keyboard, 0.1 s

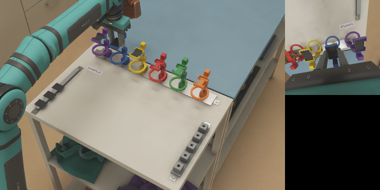R -106 931 1115, 3 100 5, -85 0 52, 30. Camera 1089, -1 74 67, 100 1 0

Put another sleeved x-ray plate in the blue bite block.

> z15
